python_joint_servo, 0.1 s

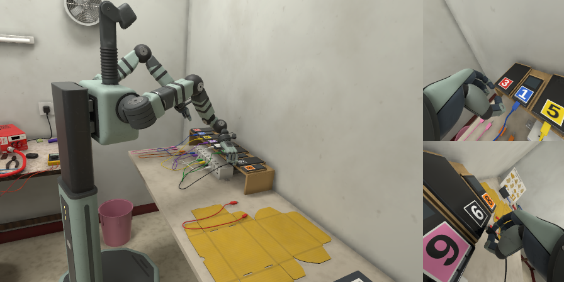R joints 112 -9 6 81 62 -38 78, 493 -314 106, -8 -17 -98, -25 -95 19, 0, tips 14 31 89, 16 48 92, 6 38 53, -8 36 47. L joints 134 -2 27 105 43 11 70, 593 136 201, 41 -29 -87, -58 -82 0, 11, tips 14 -23 90, 15 -56 92, 5 -36 62, -8 -34 55. Torso joints 753. Base. Camera -411 -1117 647, 65 68 -33, 74 -67 8
right.servo_j([1.962, -0.152, 0.113, 1.408, 1.077, -0.671, 1.353])
right.gripper.move(0.000)
right.move_thumb(0.014, 0.031, 0.089)
right.move_index(0.016, 0.048, 0.092)
right.move_middle(0.006, 0.038, 0.053)
right.move_ring(-0.008, 0.036, 0.047)
left.servo_j([2.339, -0.032, 0.467, 1.824, 0.750, 0.184, 1.229])
left.gripper.move(0.011)
left.move_thumb(0.014, -0.023, 0.090)
left.move_index(0.015, -0.056, 0.092)
left.move_middle(0.005, -0.036, 0.062)
left.move_ring(-0.008, -0.034, 0.055)
torso.move(0.753)
base.move(0.000, 0.000, 0.000)

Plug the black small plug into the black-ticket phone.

right.servo_j([1.965, -0.154, 0.114, 1.416, 1.077, -0.666, 1.354])
right.move_thumb(0.018, 0.050, 0.078)
right.move_index(0.020, 0.026, 0.073)
left.servo_j([2.340, -0.032, 0.467, 1.826, 0.750, 0.184, 1.229])
left.move_middle(0.005, -0.037, 0.063)
base.move(0.000, 0.000, -0.001)
